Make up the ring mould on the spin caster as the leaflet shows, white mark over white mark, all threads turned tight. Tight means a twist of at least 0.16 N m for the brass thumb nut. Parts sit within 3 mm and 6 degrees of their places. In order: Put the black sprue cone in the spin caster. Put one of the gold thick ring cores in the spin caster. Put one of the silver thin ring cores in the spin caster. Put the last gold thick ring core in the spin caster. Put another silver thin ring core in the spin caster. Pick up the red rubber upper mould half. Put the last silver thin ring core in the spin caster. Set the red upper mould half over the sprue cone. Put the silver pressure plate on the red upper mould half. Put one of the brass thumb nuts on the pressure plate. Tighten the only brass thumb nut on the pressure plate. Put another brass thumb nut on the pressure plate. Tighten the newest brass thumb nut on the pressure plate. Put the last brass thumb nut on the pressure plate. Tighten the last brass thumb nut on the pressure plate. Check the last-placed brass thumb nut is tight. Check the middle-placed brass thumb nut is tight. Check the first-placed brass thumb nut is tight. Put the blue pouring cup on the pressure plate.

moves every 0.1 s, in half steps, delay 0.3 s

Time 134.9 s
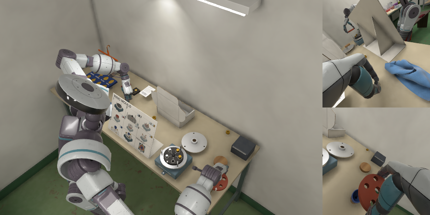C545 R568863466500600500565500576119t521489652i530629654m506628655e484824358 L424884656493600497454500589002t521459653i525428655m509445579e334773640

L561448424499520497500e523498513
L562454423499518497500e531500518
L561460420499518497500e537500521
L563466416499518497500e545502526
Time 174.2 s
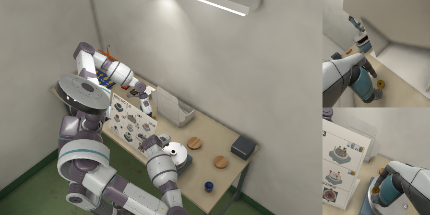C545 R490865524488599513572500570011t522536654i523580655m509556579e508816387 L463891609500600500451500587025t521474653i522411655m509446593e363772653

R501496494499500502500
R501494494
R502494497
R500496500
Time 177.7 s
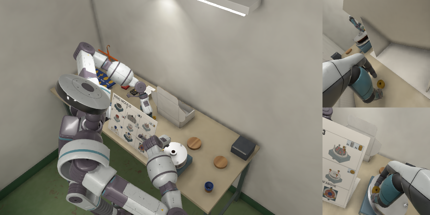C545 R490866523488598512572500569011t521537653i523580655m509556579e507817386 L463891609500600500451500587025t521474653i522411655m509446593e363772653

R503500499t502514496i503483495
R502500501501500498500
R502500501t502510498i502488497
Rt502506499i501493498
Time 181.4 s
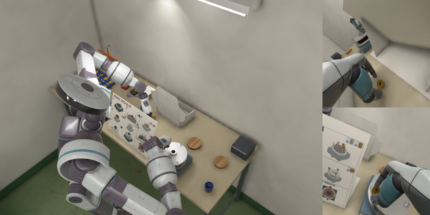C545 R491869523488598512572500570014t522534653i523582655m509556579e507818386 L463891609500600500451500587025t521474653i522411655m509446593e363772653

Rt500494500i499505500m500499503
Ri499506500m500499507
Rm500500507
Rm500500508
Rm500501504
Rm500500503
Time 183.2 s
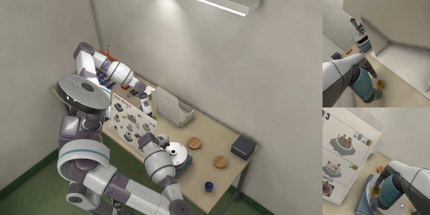C545 R491869524500600501572499570023t522528653i522588655m509555593e511818396 L463891609500600500451500587025t521474653i522411655m509446593e363772653

Rt500505500i501493500
Rt500505500i501493500
Rt500505500i501494500
Rt500504500i500499500
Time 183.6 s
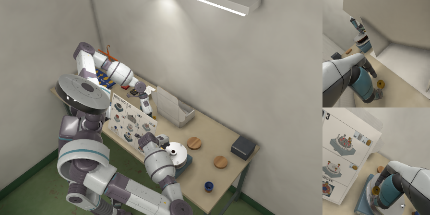C545 R490869524500600501572499570016t522532653i523583655m509555593e511818396 L463891609500600500451500587025t521474653i522411655m509446593e363772653

Rt500501499i500496499
Rt500504499i501492498m500500498
Rt500508498i501488497m500499496
Rt501511498i502487497
Ri502488497m500500496
Rm500500496
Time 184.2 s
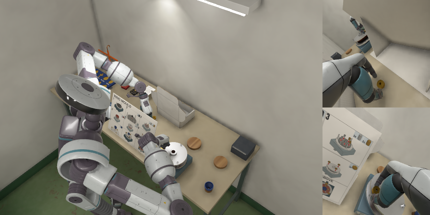C545 R491869524500600501572499570012t522535653i523579655m509555592e511818396 L463891609500600500451500587025t521474653i522411655m509446593e363772653

Rm500500496
Rm500500496
hold
Rm500500496
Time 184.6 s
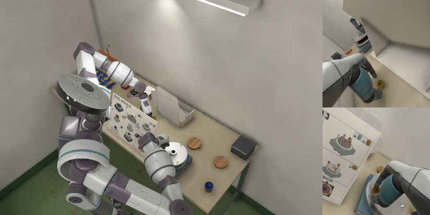C545 R491869524500600501572499569010t522536653i523579655m509554587e511818396 L463891609500600500451500587025t521474653i522411655m509446593e363772653

hold
Rm500500497
Rm500501498
hold
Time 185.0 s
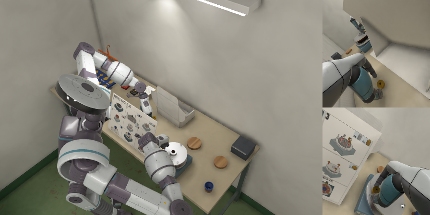C545 R491869524500600501572499569011t522536653i523579655m509554582e511818396 L463891609500600500451500587025t521474653i522411655m509446593e363772653

hold
Rt501508498i501493498m500500501
Rt500497500i500503500m500499503
Rt498495500i501505500m500499504
Rt493497500i507502500m500500504
Rt486502500i513498500
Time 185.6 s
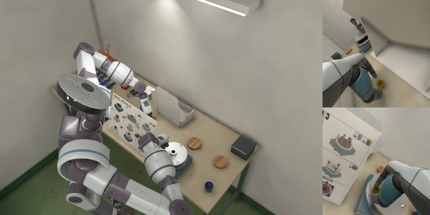C545 R491869524500600501572499570012t522535653i523580655m509555581e511818396 L463891609500600500451500587025t521474653i522411655m509446593e363772653

Rt484508500i516493500m500500502
Rt488510500i511491500m500500502
Rt497510500i504491499
Rt505511499i496489498m500500502
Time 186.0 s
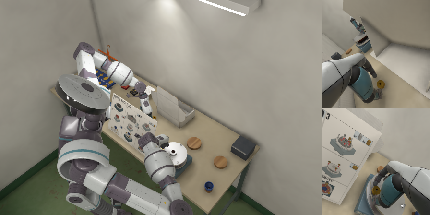C545 R490869524500600501572499570012t508535654i537580655m509555585e511818396 L463891609500600500451500587025t521474653i522411655m509446593e363772653

Rt509511499i493488497
Rt511507500i495492498
Ri495493498
Rt511506499i494493497
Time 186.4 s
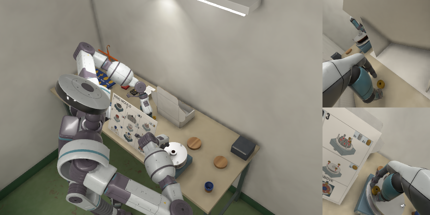C545 R490869524500600501572499570000t505544653i539571655m509555587e511818396 L463891609500600500451500587025t521474653i522411655m509446593e363772653

Rt512506499i494494497m500500501
Rt513507498i493493497
Rt514508498i493493497
Rt514509497i493492496
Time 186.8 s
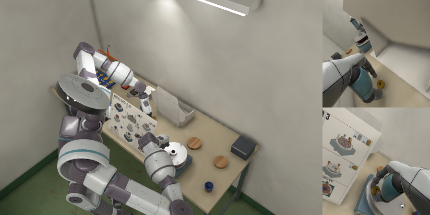C545 R491869524500600501572499570003t508540654i536574656m509554588e511818396 L463891609500600500451500587025t521474653i522411655m509446593e363772653

Rt513511497i494490497
Rt511512497i496489497
Rt504500500i497500500
Rt501497499i499503499
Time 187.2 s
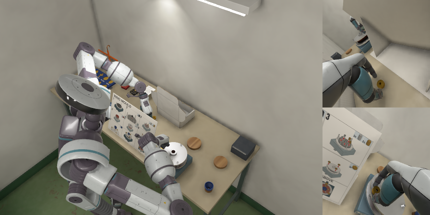C545 R491869524500600501572499570011t518536654i527579656m509555588e511818396 L463891609500600500451500587025t521474653i522411655m509446593e363772653

Rt499496499i500504499
Rt495497499i504502499
Rt488501500i510499500
Rt484506500i515494500
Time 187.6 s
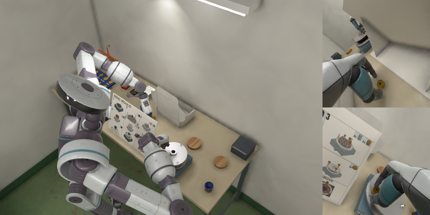C545 R490869524500600501572499570015t522533653i524582655m509555588e511818396 L463891609500600500451500587025t521474653i522411655m509446593e363772653

Rt485510500i514491500
Rt493510500i507491500
Rt502510500i499490499
Rt509511499i494488497
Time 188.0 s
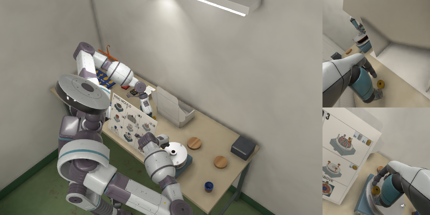C545 R491869524500600501572499570009t505537654i540578655m509555588e511818396 L463891609500600500451500587025t521474653i522411655m509446593e363772653

Rt510512499i493489497
Rt511507500i495493498
Ri494494498
Rt512507499i494494497
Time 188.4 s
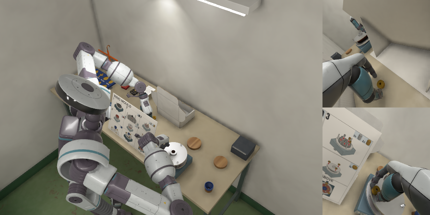C545 R490869523500600501572499570000t505543654i539570655m509555588e511818396 L463891609500600500451500587025t521474653i522411655m509446593e363772653

Rt513508498i493494497
R500502500t513509497i493493496
Rt513510497i493492497
Rt512511497i494491497
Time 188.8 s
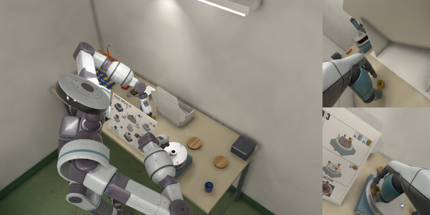C545 R490869524500600501572499570005t509539654i535574656m509555588e511818396 L463891609500600500451500587025t521474653i522411655m509446593e363772653

Rt511512497i495490497
hold
Rt502498499i498503499
Rt500495499i500505500
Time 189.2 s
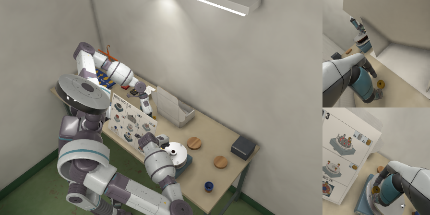C545 R491869524500600501572499570010t520536654i524579656m509555588e511818395 L463891609500600500451500587025t521474653i522411655m509446593e363772653

Rt498496499i502504500
Rt492499500i508501500
Rt486504500i514496500
Rt484508500i516492500
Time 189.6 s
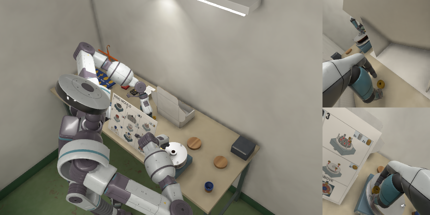C545 R490869524500600501572499570016t521532653i524583655m509555588e511818396 L463891609500600500451500587025t521474653i522411655m509446593e363772653

Rt489509500i510491500
Rt498510500i502491499
Rt506511500i495489498
Rt510512499i493488497
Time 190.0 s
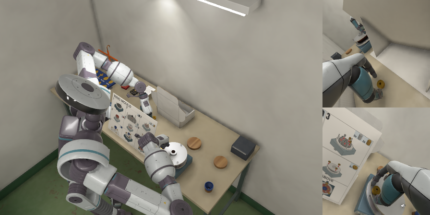C545 R490869524500600501572499570006t503538653i542576656m509555588e511818396 L463891609500600500451500587025t521474653i522411655m509446593e363772653

Rt511507500i495493498
Ri495494498
Rt511506499i494494497
Rt512507498i494494497
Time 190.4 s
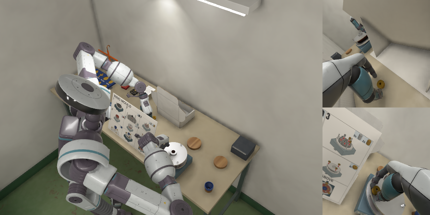C545 R490869523500600501572499570000t505543654i539570655m509555588e511818396 L463891609500600500451500587025t521474653i522411655m509446593e363772653

Rt513507498i493493497
Rt513508498i493493497
Rt513509497i493492496
Rt513511497i495490497
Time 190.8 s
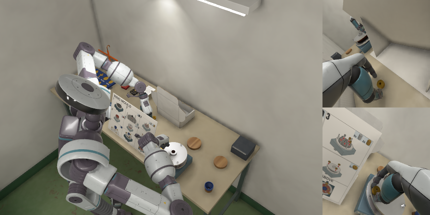C545 R490869524500600501572499570005t510539654i533575656m509555588e511818396 L463891609500600500451500587025t521474653i522411655m509446593e363772653

Ri497489497
Rt504499500i498501500
Rt501496499i499503499
Rt500495499i500504499
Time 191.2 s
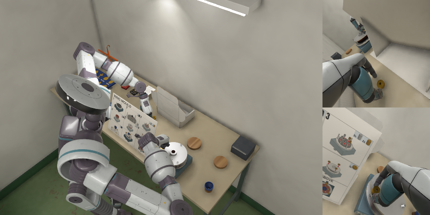C545 R491869524500600501572499570011t520536654i525579656m509555588e511818396 L463891609500600500451500587025t521474653i522411655m509446593e363772653

Rt495497500i505502500
Rt488502500i512498500
Rt483507500i515493500
Rt486510500i513491500
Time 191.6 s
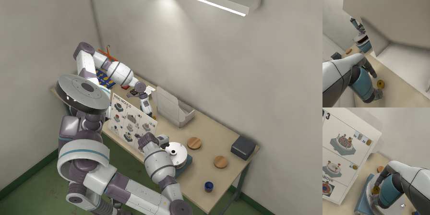C545 R490869524500600501572499570017t520531653i525583655m509555588e511818396 L463891609500600500451500587025t521474653i522411655m509446593e363772653

Rt494510500i505491500
Rt504511499i498490498
Rt509512499i493488497
Rt511507500i494492498
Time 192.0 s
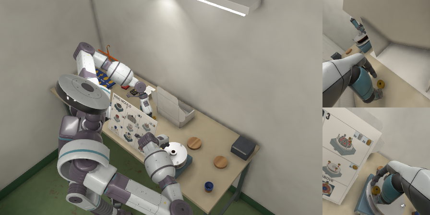C545 R490869524500600501572499570004t502540654i542574656m509555588e511818396 L463891609500600500451500587025t521474653i522411655m509446593e363772653

hold
Rt511506499i495493497
Rt512507499i494493497
Rt513507498i493493496
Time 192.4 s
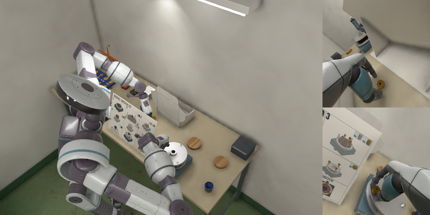C545 R490869524500600501572499570000t506543654i538572656m509555588e511818396 L463891609500600500451500587025t521474653i522411655m509446593e363772653

Rt514508498i493493497
Rt514509497i493491496
Rt513511497i494490497
Rt510512497i495489497
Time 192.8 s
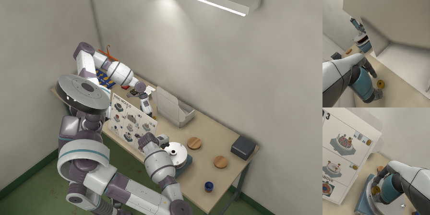C545 R490869524500600501572499570008t512538654i532577656m509555588e511818396 L463891609500600500451500587025t521474653i522411655m509446593e363772653

Rt503500499i496500499
Rt500497499i498502499
Rt499496499i499504499
Rt497497500i503502500
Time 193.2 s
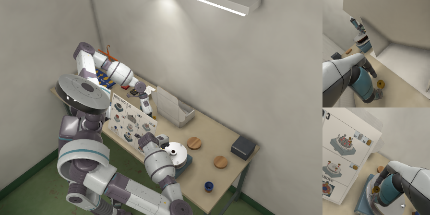C545 R490869524500600501572499570012t522535654i524580656m509555588e511818396 L463891609500600500451500587025t521474653i522411655m509446593e363772653

Rt490500500i509500500
Rt485505500i515495500
Rt484509500i515491500
Rt491510500i509491500
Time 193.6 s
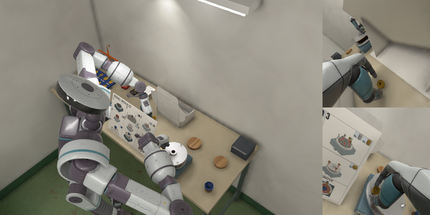C545 R490869524500600501572499570017t518532653i528583655m509555588e511818396 L463891609500600500451500587025t521474653i522411655m509446593e363772653

Rt500510500i500491499
Rt507512499i494489497
Rt510512499i493489497
Rt511508500i495493498
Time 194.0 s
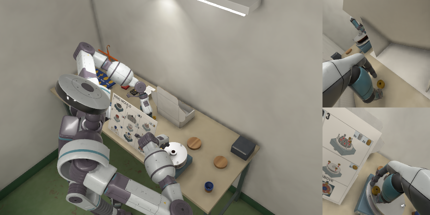C545 R490869524500600501572499570002t503542654i541572655m509555588e511818396 L463891609500600500451500587025t521474653i522411655m509446593e363772653

Rt511507500i495493498
Rt512507499i495494497
R502502501t513507498i494494497
Rt513508498i493493497
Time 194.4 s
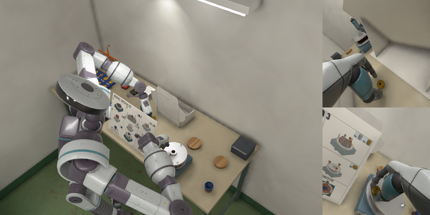C545 R490869524500600501572499570001t506541654i538572655m509555588e511818396 L463891609500600500451500587025t521474653i522411655m509446593e363772653

Rt514509497i493493497
Rt512511497i493491497
Rt511512497i495490497
Ri497490497
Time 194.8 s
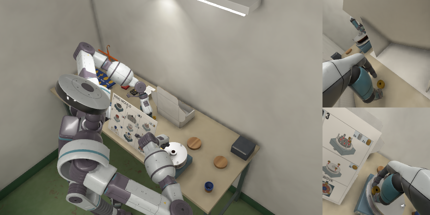C545 R491869524500600501572499570008t514537654i531576656m509555588e511818396 L463891609500600500451500587025t521474653i522411655m509446593e363772653

Rt503499499i498502500
Rt501496499i499505500
Rt499496499i501505499
Rt493498500i506502500
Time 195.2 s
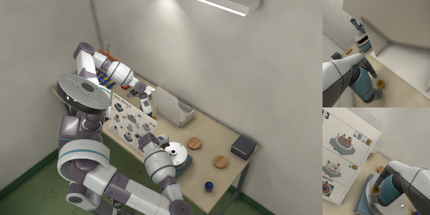C545 R491869524500600501572499570011t521535654i524579656m509555588e511818395 L463891609500600500451500587025t521474653i522411655m509446593e363772653

Rt487503500i513497500
Rt484508500i516492500
Rt488510500i512491500
Rt496510500i503491499
